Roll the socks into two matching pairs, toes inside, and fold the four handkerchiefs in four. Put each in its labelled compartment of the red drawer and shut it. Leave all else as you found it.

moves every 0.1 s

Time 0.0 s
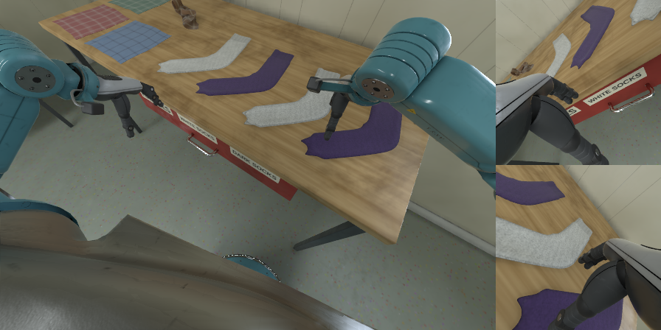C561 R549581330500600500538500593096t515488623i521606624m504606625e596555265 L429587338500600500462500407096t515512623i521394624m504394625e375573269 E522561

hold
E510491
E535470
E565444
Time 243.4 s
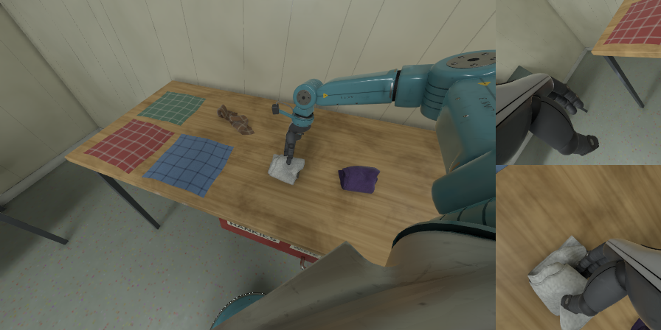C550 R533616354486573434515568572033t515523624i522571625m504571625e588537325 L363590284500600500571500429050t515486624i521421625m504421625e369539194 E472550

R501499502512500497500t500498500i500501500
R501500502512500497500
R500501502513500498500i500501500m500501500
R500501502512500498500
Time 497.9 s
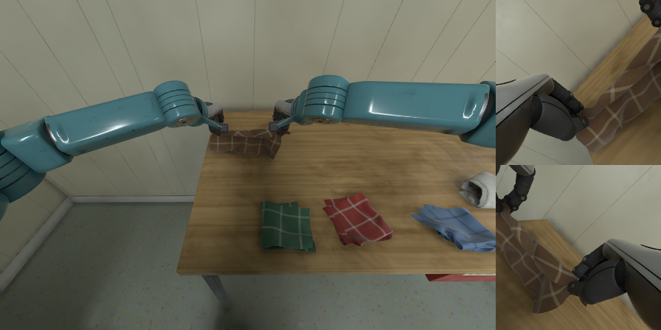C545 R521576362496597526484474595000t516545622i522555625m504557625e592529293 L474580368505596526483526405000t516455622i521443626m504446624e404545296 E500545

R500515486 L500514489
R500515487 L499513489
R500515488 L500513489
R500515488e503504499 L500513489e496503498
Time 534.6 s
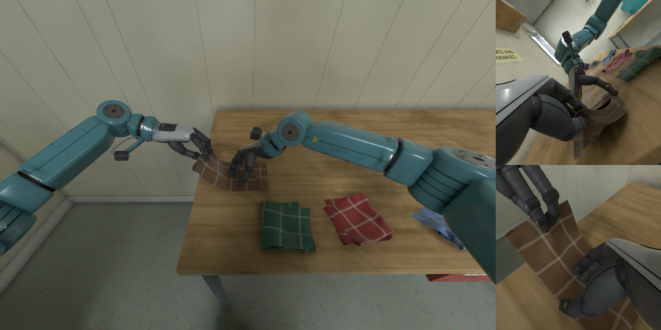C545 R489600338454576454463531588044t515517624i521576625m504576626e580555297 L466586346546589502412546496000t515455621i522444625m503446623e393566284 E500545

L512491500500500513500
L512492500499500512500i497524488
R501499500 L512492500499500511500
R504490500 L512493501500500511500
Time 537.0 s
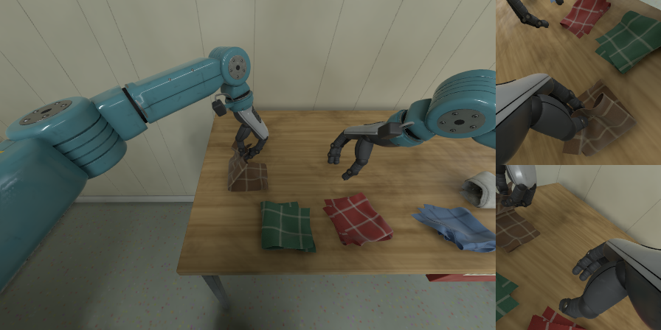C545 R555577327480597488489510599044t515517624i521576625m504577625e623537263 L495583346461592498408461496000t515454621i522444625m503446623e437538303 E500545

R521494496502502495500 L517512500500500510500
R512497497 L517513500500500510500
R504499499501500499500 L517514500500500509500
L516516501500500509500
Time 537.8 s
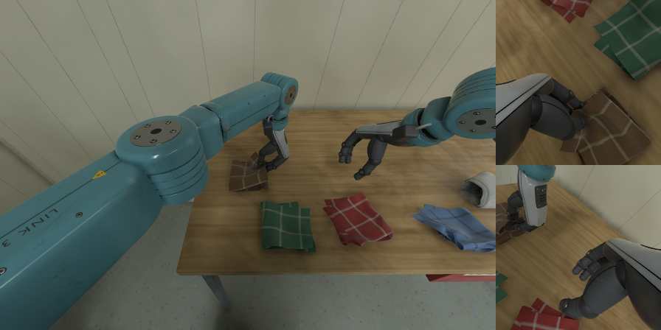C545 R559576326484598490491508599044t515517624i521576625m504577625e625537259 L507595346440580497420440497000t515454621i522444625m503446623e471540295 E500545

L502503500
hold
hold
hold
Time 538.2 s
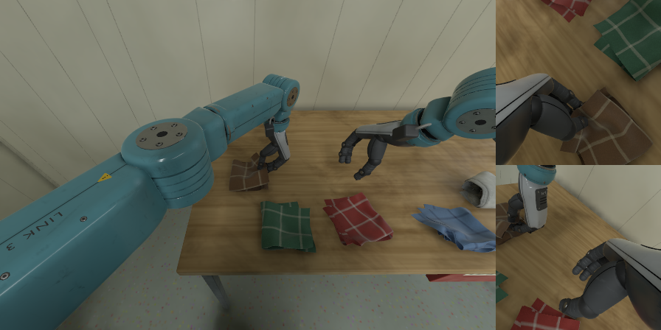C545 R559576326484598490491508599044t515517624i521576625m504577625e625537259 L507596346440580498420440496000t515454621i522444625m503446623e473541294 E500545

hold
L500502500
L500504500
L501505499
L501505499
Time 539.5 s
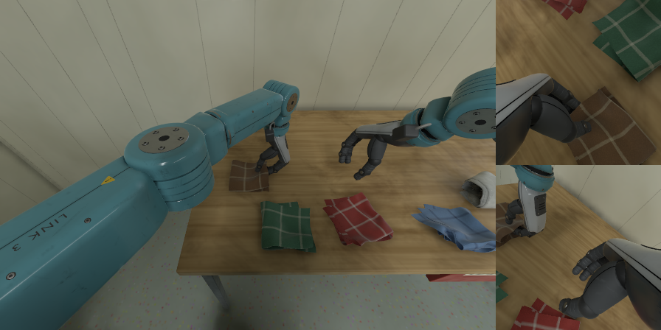C545 R560576326484598490491508599044t515517624i521576625m504577625e625537259 L507599345440580498420440497006t515463624i521443626m504443626e473542294 E500545

hold
Lt500499500
Li500499500
L500499500500500499500t500505500i500493501m500494500
L501499500500500498500t500503500i500495501m500497500
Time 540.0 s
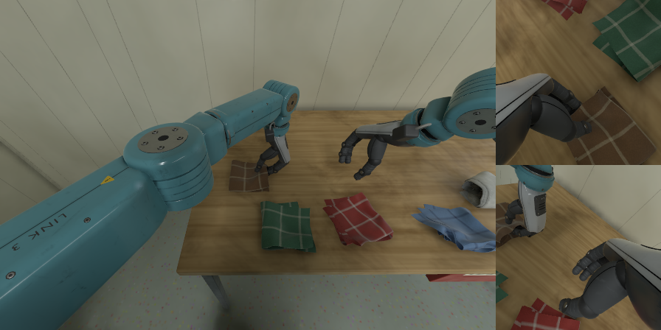C545 R559576326484598490491508599044t515517624i521576625m504577625e625537259 L507599345441581498420441497007t515464625i521443625m504442626e472542294 E500545

L501498500500499497500t500505500i500495500m500495500
L501498500500500497500m500498500
L500498500500500497500t500505500i500496500m500496500
L501498500499500496500t500503500i500497500
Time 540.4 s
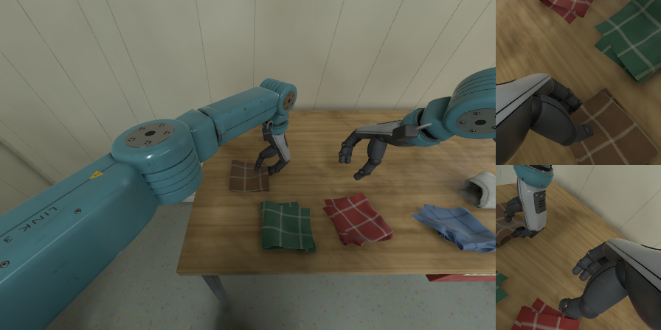C545 R559576326484598490491508599044t515517624i521576625m504577625e625537259 L508598345444583498417444496017t515469625i521437625m504437626e467542297 E500545

L501499500499500496500t500504500i500496500m500496500
L501499500500500497500t500505500i500495500m500495500
L502498500501500496500
L504496500500500495500
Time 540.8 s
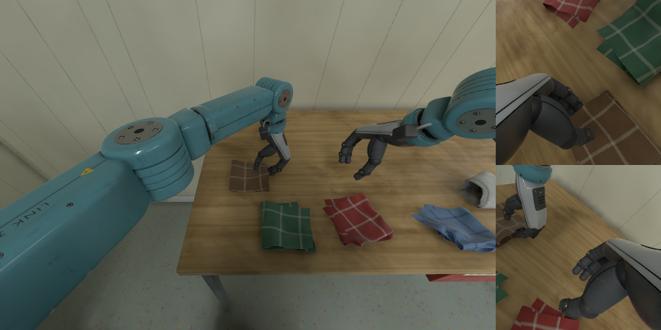C545 R560576326484598490491508599044t515517624i521576625m504577625e625537259 L509597345449586498414449497028t515475625i521432626m504432626e463543298 E500545

L505495500500500495500
L506495499500500495500
L505496499500500495500
L505496500500499495500
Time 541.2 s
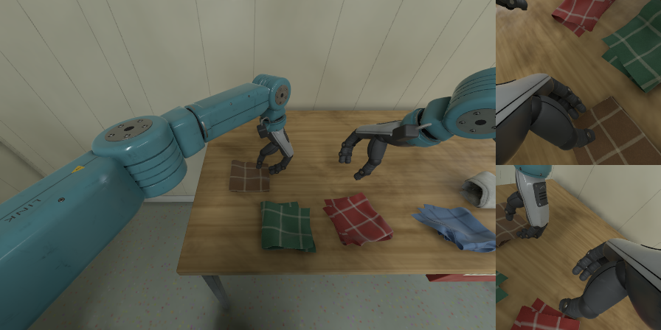C545 R560576326484598490491508599044t515517624i521576625m504577625e625537259 L511596345456590498411455497029t514475625i521431626m504431626e460543299 E500545

L505496500500500494500
L506495499500500494500
L504494498501500494500e487496504
L504492497501500494500e484494504
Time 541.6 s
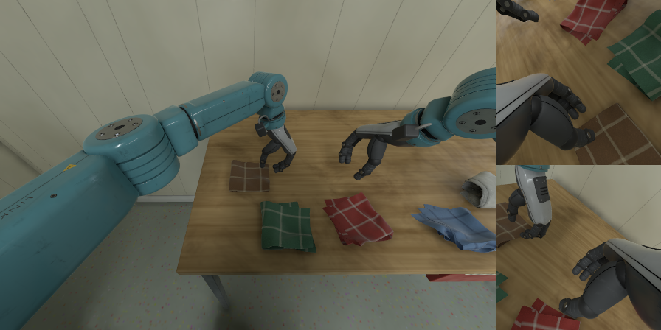C545 R559576326484598490491508599044t515517624i521576625m504577625e625537259 L514594345463593498407463496030t514475625i521431626m504431626e456542301 E500545

L502489496500500492500e481496505
L502486495500500491500e477496504
L501483493500500490500e474495504
L500481492500500490500
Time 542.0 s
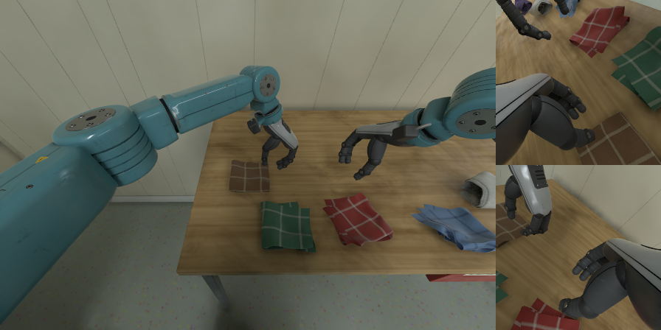C545 R559576326484598490491508599044t515517624i521576625m504577625e625537259 L515588342475597499403475496030t514475625i521431626m504431626e447540303 E500545

L496480492500500490500
L492479490500500490500e467495501
L489480489500500490500
L489481490500500492500
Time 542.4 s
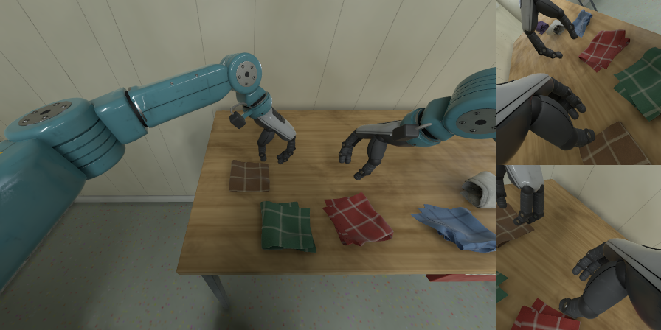C545 R560576326484598490491508599044t515517624i521576625m504577625e625537259 L513579338490599499401490496030t514475625i521431626m504431626e434538303 E500545

L492487493500500495500
L496494497
hold
hold
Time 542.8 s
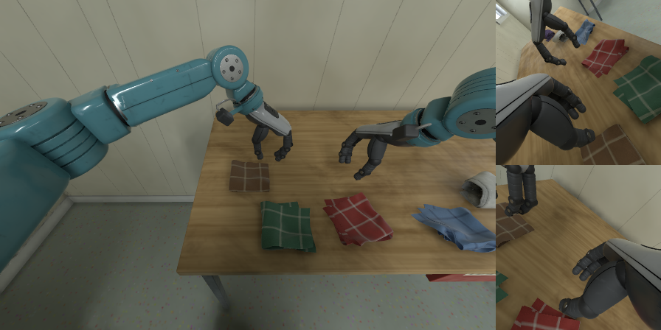C545 R560576326484598490491508599044t515517624i521576625m504577625e625537259 L511576337494600500400494496030t514475625i521431626m504431626e429538303 E500545

L495501502499496502500t501501500i500499500m500499500
L489501503498491504500
L485501504497488506500t500502500i500498500m500498500
L484502504497487507500
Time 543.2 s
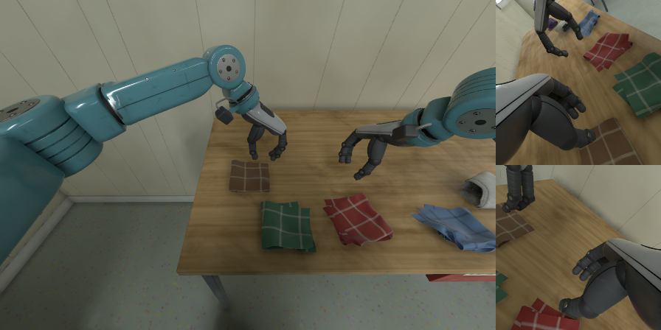C545 R560576326484598490491508599044t515517624i521576625m504577625e625537259 L507576338489599496402489485031t515476625i521430626m504430626e427537303 E500545

L485503504496487508500t500502500i500498500m501498500
L485505504496486509500
L486506504496485509500t500502500i500498500m500498500
L487507504496484509500t500502500
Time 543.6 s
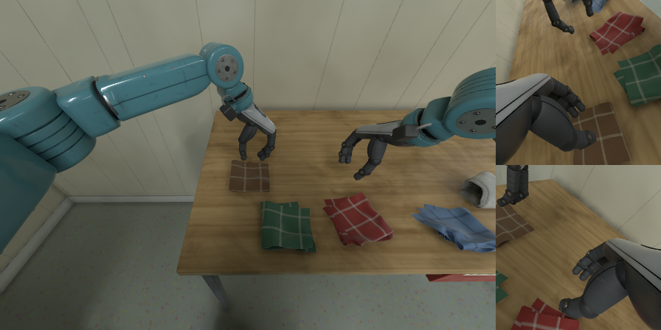C545 R559576326484598490491508599044t515517624i521576625m504577625e625537259 L500578339479597487409476466035t515478625i521428626m504428626e427534303 E500545

L489510504496484509500t500503500i500498500m500498500e505492500
L491511504496484509500t500502500
L494512503496484509500t500502500i500498500m500498500
L495514502496485509500
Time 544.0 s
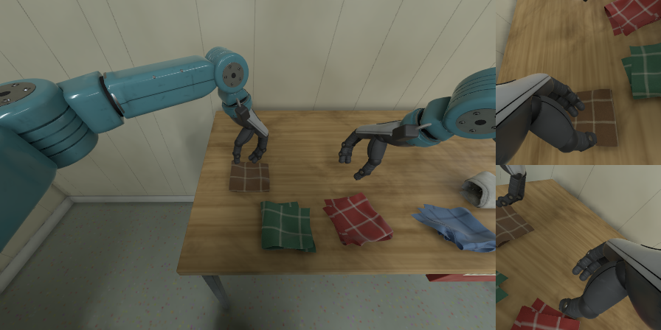C545 R560576326484598490491508599044t515517624i521576625m504577625e625537259 L496582340471592475424462448040t515481624i522426626m504426626e430532303 E500545

L497515501497487508500t500502500i500498500m500498500
L498516501498489507500
L500524501498493504500
L500531500
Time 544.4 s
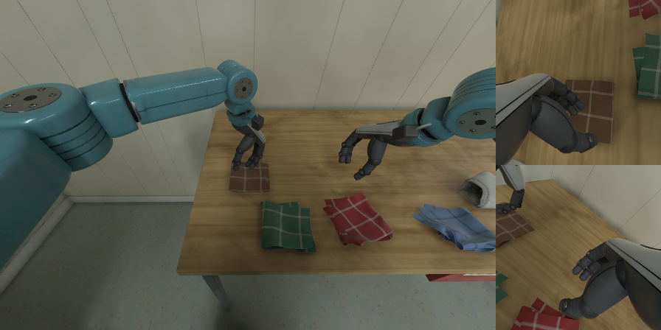C545 R559576326484598490491508599044t515517624i521576625m504577625e625537259 L495590340467588466437453438043t515482624i522424626m504424626e434535303 E500545

L500525500
L500515500
L500510500
L500509500
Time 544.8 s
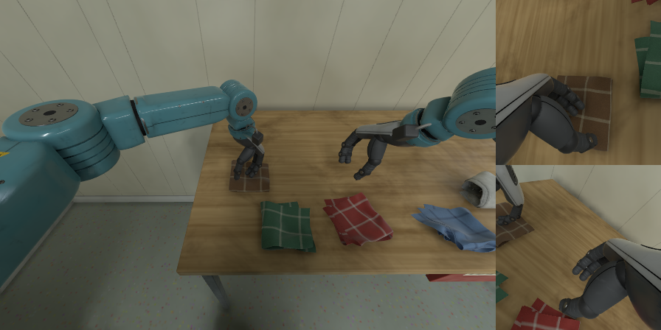C545 R559576326484598490491508599044t515517624i521576625m504577625e625537259 L495598340467588466437453438044t515482624i522424626m504424626e434539303 E500545

hold
L499501500
L494501498
L488501497500498500500i499499500
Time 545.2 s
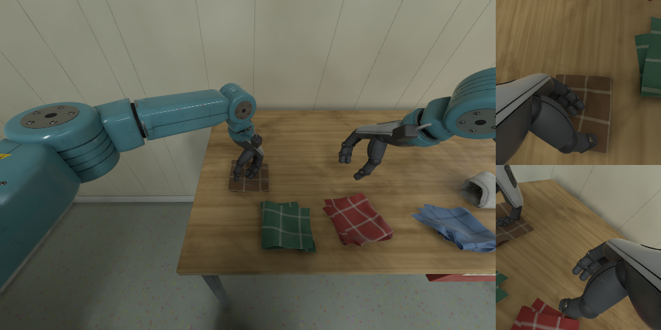C545 R559576326484598490491508599044t515517624i521576625m504577625e625537259 L494599340467588466437453438043t515482624i522424626m504424626e433540303 E500545

L484500496e483495499
L483500495500498500500
L483500495500497500500
L483501495500497500500
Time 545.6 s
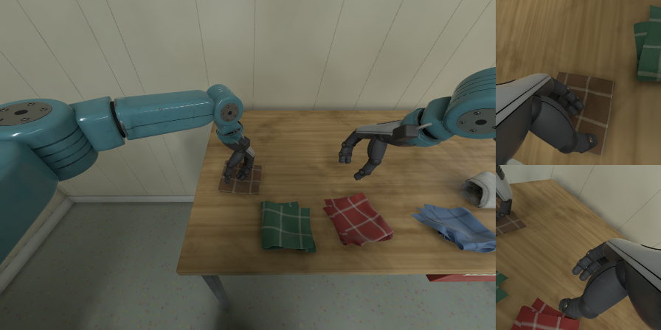C545 R560576326484598490491508599044t515517624i521576625m504577625e625537259 L487599338469589466439453436044t515482624i521424626m504424626e425538303 E500545

L484501495500497501500
L485501495500497501500
L487500494499498500500
L489500492499498500500
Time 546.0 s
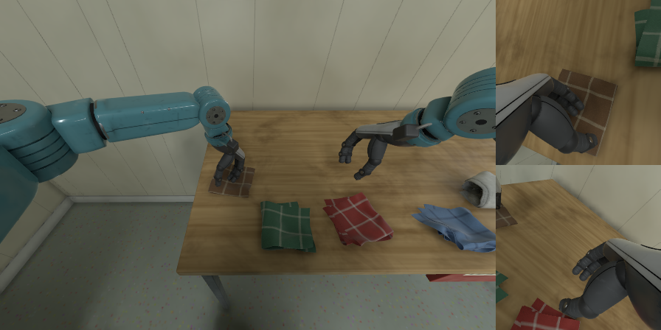C545 R560576326484598490491508599044t515517624i521576625m504577625e625537259 L481599336470588464442453433044t515482624i521424625m504424626e418538301 E500545

L491501488i501499500
L493501484
L495500479
L497500476
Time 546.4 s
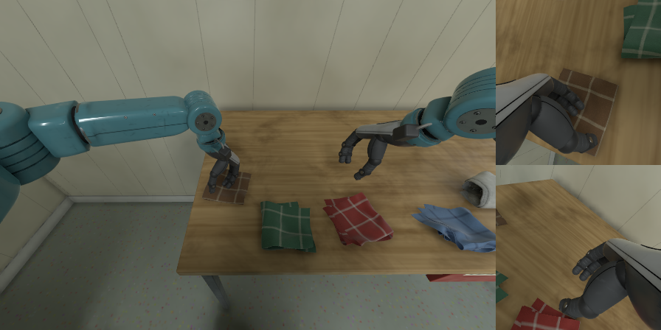C545 R560576326484598490491508599044t515517624i521576625m504577625e625537259 L477599329470588464443453433044t515482624i521424625m504424626e412538299 E500545

L499500474e489496496
L499500474e491495496
L499501475
L499501477
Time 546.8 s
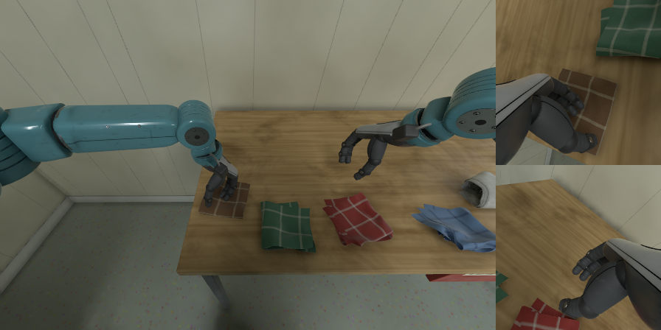C545 R560576327484598490491508599044t515517624i521576625m504577625e625537259 L477599318470588464443453433044t515482624i522423625m504424626e408536298 E500545

R497500502 L499501478
R494500504500500499500 L499500479
R492499505501501499500 L499500479
R492499506501501499500 L499500480i499500500
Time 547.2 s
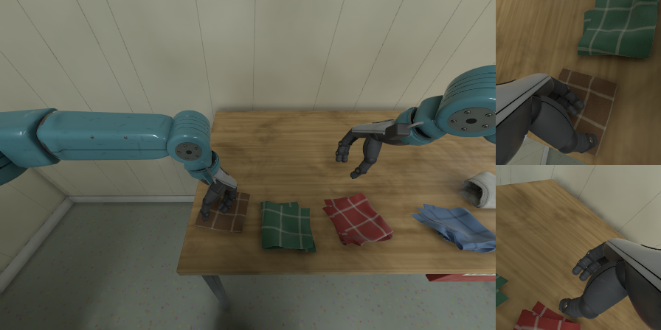C545 R557576328484598491491508599044t515517624i521576625m504577625e624537262 L476599309470588464443453433044t515482624i521424625m504424626e405536297 E500545

R491499506501501498500 L499500481
R490499506 L500501481
R490499507501501499500 L500501482e498497499
R490500507501501499500 L501500483
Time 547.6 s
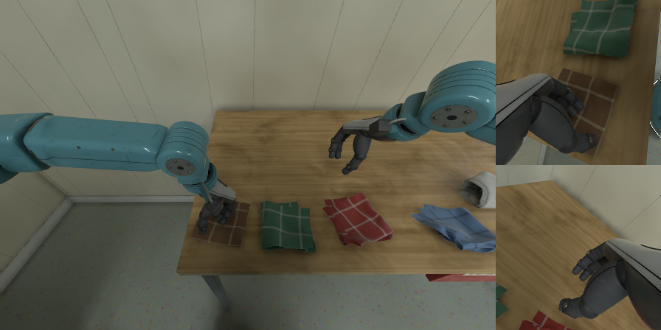C545 R554576331486599492493507599044t515517624i521576625m504577625e621536267 L476600301470588464443453433043t515482624i520424625m504424626e404536296 E500545

R489500507501501498500 L501500484
R489499508501501498500 L501500485i501499500
R488499508501501498500 L501500486
R488499508501501498500 L501499488
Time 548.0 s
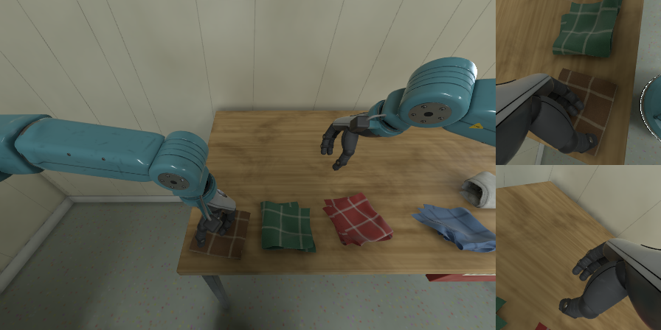C545 R549575334489599493494506600044t515517624i521576625m504577625e617536272 L477599295470588464443453433044t515482624i521424625m504424626e404536296 E500545

R488499508501501498500 L500490492
R488499508501501498500 L500479497
R488499508502501498500 L500474500
R488499508 L500475503500500500500i500501500
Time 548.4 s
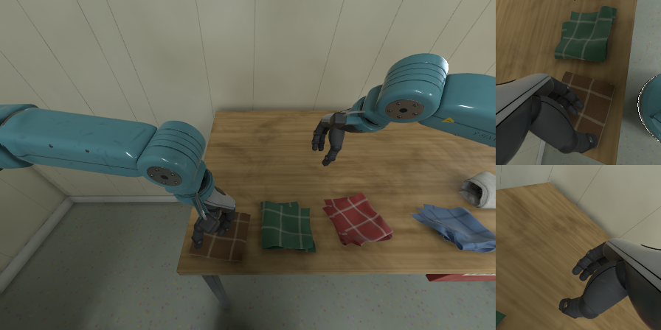C545 R544575338492600495496505600044t515517624i521576625m504577625e612535278 L477592293470588464443453433044t515482624i521423625m504424626e404532296 E500545

R488499508501501499500 L499481515503497498500
R488499508501501498500 L499487529505494497500e493492496
R487499508501501498500 L497490538507492495500e493494495
R488499509501501498500 L495490542509490495500
